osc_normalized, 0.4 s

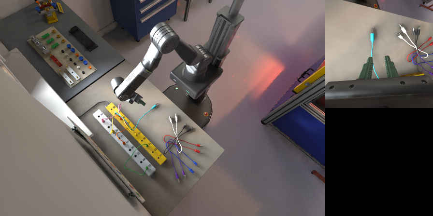R 483 -74 144, -32 39 -86, -8 90 44, 28. Base. Camera 808 355 1302, -31 -25 -92, -71 71 5

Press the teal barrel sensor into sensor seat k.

[-0.190, 0.164, -0.275, -0.499, 0.582, -0.046, 0.50, 0.000, 0.000, 0.000]
